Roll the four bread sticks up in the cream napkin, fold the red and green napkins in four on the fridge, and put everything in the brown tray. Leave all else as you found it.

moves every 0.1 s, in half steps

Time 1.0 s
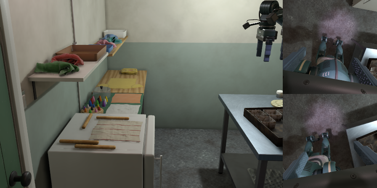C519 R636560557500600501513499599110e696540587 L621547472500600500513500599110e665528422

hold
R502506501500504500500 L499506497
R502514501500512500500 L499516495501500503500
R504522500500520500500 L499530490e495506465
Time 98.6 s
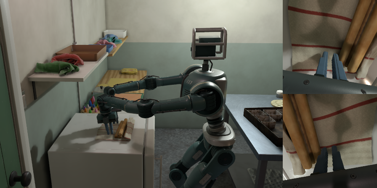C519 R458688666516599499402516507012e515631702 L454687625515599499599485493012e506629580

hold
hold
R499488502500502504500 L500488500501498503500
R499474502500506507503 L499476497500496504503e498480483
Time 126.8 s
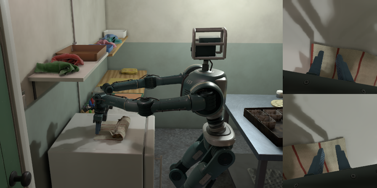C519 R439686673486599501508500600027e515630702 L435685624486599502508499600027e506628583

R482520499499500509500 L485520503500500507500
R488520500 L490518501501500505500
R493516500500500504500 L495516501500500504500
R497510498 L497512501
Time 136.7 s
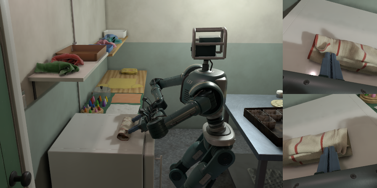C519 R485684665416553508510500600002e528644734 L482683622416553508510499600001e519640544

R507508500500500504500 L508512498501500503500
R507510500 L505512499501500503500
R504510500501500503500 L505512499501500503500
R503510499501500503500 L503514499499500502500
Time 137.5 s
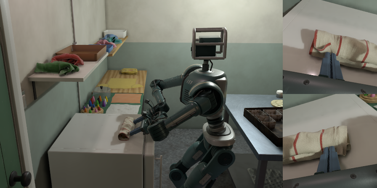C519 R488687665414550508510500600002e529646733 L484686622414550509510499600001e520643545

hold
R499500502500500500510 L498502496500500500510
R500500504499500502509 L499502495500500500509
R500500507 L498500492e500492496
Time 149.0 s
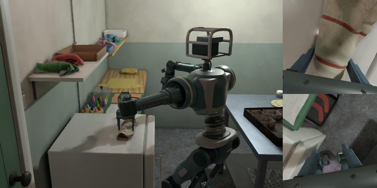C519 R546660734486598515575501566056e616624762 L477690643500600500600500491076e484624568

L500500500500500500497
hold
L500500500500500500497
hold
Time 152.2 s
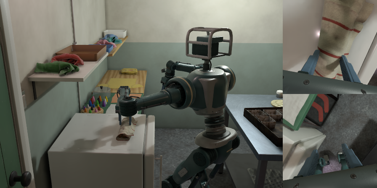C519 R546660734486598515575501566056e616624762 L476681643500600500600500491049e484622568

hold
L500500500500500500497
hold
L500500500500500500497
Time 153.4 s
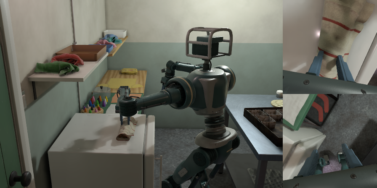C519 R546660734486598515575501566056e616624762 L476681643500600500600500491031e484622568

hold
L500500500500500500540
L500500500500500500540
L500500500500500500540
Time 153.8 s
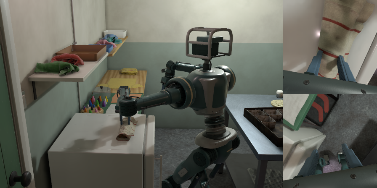C519 R546660734486598515575501566056e616624762 L476681643500600500600500491040e484622568

L500500500500500500540
L500500500500500500540
L500500500500500500539
hold
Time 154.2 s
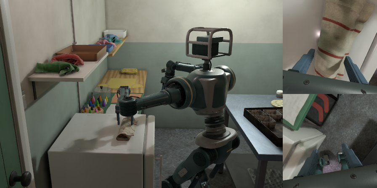C519 R546660734486598515575501566056e616624762 L476681643500600500600500491076e484622568

hold
hold
hold
hold
hold
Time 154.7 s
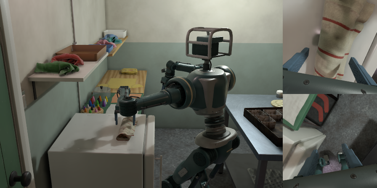C519 R546660734486598515575501566056e616624762 L476681643500600500600500491097e484622568

L500506500
L500512500
L500518500
L500520500
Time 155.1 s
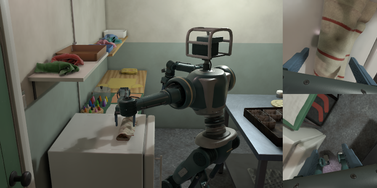C519 R546660734486598515575501566056e616624762 L476683643500600500600500491097e484623568

L500522500
L501522498
L501522498
L500522500
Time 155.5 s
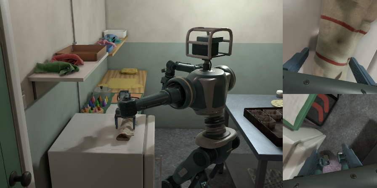C519 R546660734486598515575501566056e616624762 L476688642500600500600500491097e484623568

L500518500
L500512500
L500506500
hold
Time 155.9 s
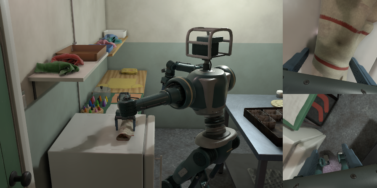C519 R546660734486598515575501566056e616624762 L476690643500600500600500491097e484624568

hold
hold
L500500500500500500497
hold
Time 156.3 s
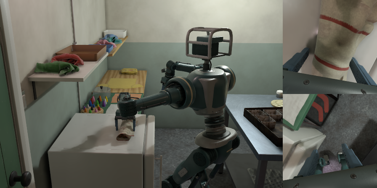C519 R546660734486598515575501566056e616624762 L476690643500600500600500491094e484624568

hold
L500500500500500500497
hold
L500500500500500500497
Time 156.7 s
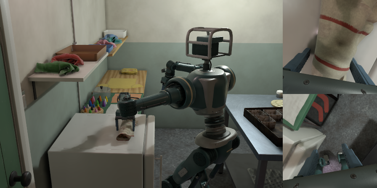C519 R546660734486598515575501566056e616624762 L476690643500600500600500491088e484624568

hold
L500500500500500500497
hold
L500500500500500500497
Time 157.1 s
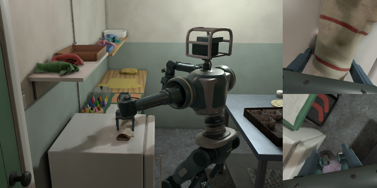C519 R546660734486598515575501566056e616624762 L476690643500600500600500491082e484624568

hold
L500500500500500500497
hold
L500500500500500500497
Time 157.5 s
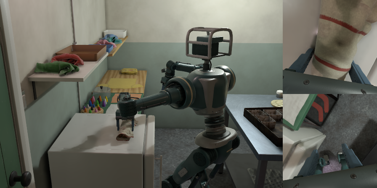C519 R546660734486598515575501566056e616624762 L476690643500600500600500491076e484624568

hold
L500500500500500500497
hold
L500500500500500500497
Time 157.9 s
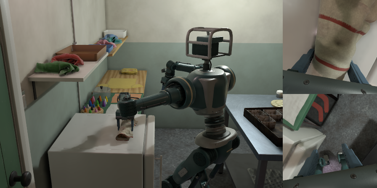C519 R546660734486598515575501566056e616624762 L476690643500600500600500491070e484624568

hold
L498500499500500500497
hold
L500500500500500500497
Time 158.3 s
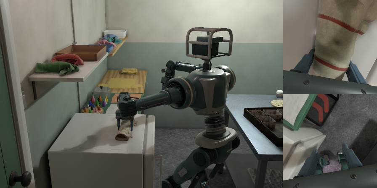C519 R546660734486598515575501566056e616624762 L476690643500600500600500491066e484624568

hold
hold
hold
hold
hold
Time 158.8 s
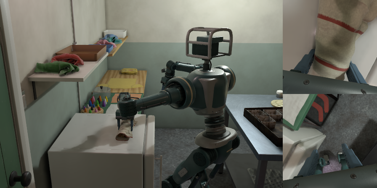C519 R546660734486598515575501566056e616624762 L476690643500600500600500491066e484624568

hold
L500500500500500500497
L500500500
hold
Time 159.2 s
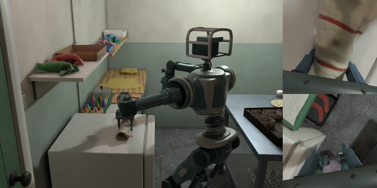C519 R546660734486598515575501566056e616624762 L476690643500600500600500491064e484624568

hold
hold
hold
hold
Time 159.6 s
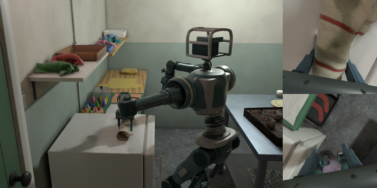C519 R546660734486598515575501566056e616624762 L476690643500600500600500491063e484624568

L500502500500500500497
hold
hold
L500502500500500500497
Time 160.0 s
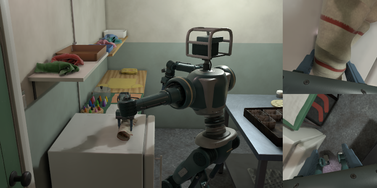C519 R546660734486598515575501566056e616624762 L476690643500600500600500491060e484624568

L500502500500500500508
L501504498498500499508
hold
hold
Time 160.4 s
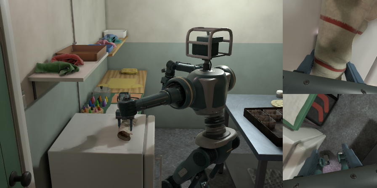C519 R546660734486598515575501566056e616624762 L476690643501600500600499491060e484624568

hold
hold
hold
hold
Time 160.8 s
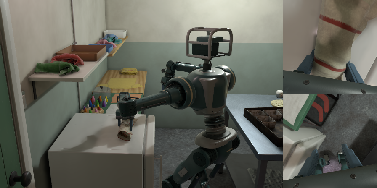C519 R546660734486598515575501566056e616624762 L476690643501600500600499491060e484624568

hold
hold
hold
hold
L500504500500500500508
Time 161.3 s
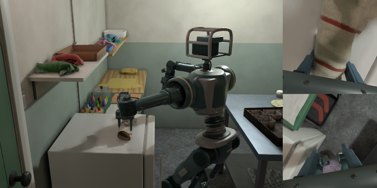C519 R546660734486598515575501566056e616624762 L476690643501600500600499491060e484624568

hold
hold
hold
hold
hold
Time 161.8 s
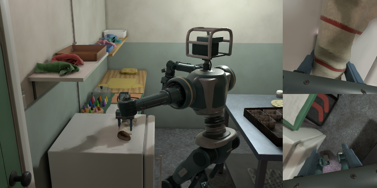C519 R546660734486598515575501566056e616624762 L476690643501600500600499491059e483624568

hold
hold
hold
hold
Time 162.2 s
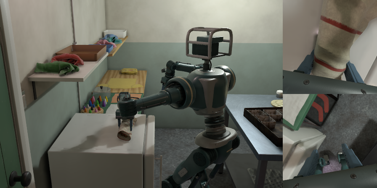C519 R546660734486598515575501566056e616624762 L476690643501600500600499491059e483624568

hold
hold
hold
hold
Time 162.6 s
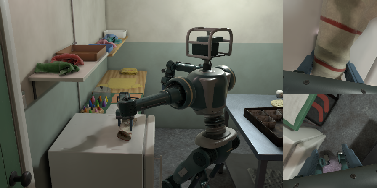C519 R546660734486598515575501566056e616624762 L476690643501600500600499491059e483624568

hold
hold
hold
hold
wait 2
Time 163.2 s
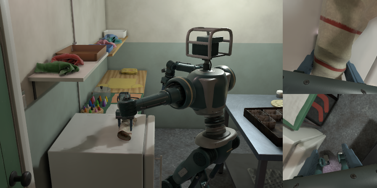C519 R546660734486598515575501566056e616624762 L476690643501600500600499491059e483624568

hold
L498504499500500500508
hold
L501504498
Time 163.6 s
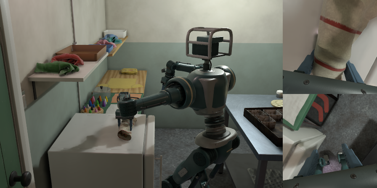C519 R546659734486598515575501566056e616624762 L476690643501600500600499491058e484624568

hold
hold
L500504500499500502508
hold
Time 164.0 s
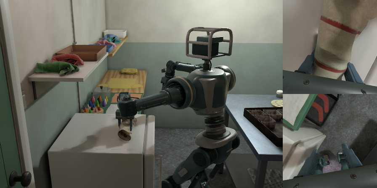C519 R546660734486598515575501566056e616624762 L476690643500600500600500491057e484624568

L500502500500500500508
hold
L498502499500500500508
hold
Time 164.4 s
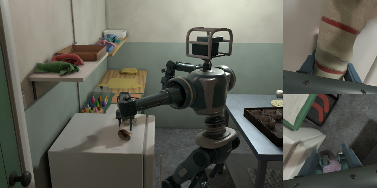C519 R546659734486598515575501566056e616624762 L476690643501600500600499491054e484624568

L498500499499500502508
L497496501
L497492501500500500508
L497488501
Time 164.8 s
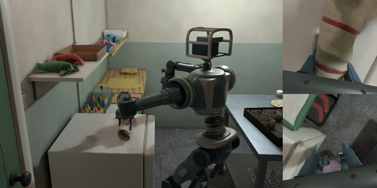C519 R546660734486598515575501566056e616624762 L476689643501600500600499491051e483624569

L496486500502500501508
L497484501
L497486501500500500497
L497486501
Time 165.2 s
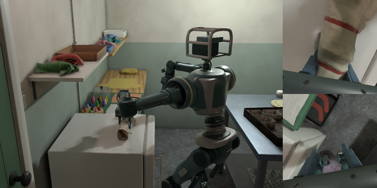C519 R546659734486598515575501566056e616624762 L475686643500600500600500491046e484623568

L497488501500500500497
L497488501
L499488502500500500497
L500492500
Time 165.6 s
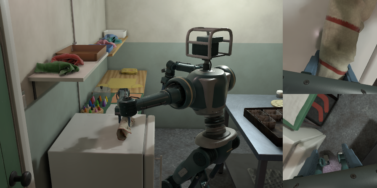C519 R546659734486598515575501566056e616624762 L475684643500600500600500491042e484623568

L500496500500500500497
hold
L500500500500500500497
L500500500
